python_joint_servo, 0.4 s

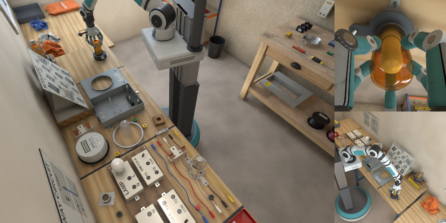R joints 50 56 83 -1 41 71, 449 -475 1008, 0 -1 -100, -52 -85 1, 51, tips 0 -33 146, 34 -10 146, 19 29 147, -19 27 147, -31 -9 146. Torso joints 904. Base. Camera 415 1011 1889, -22 -58 -78, -94 35 0
arm.servo_j([0.880, 0.973, 1.443, -0.011, 0.720, 1.246])
arm.gripper.move(0.051)
arm.move_thumb(0.000, -0.033, 0.146)
arm.move_index(0.034, -0.010, 0.146)
arm.move_middle(0.019, 0.029, 0.147)
arm.move_ring(-0.019, 0.027, 0.147)
arm.move_little(-0.031, -0.009, 0.146)
torso.move(0.904)
base.move(0.000, 0.000, 0.000)

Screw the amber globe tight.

arm.servo_j([0.877, 0.979, 1.432, -0.005, 0.731, 2.110])
arm.gripper.move(0.036)
arm.move_thumb(0.000, -0.021, 0.142)
arm.move_index(0.018, -0.007, 0.140)
arm.move_middle(0.009, 0.011, 0.139)
arm.move_ring(-0.007, 0.011, 0.138)
arm.move_little(-0.013, -0.004, 0.138)
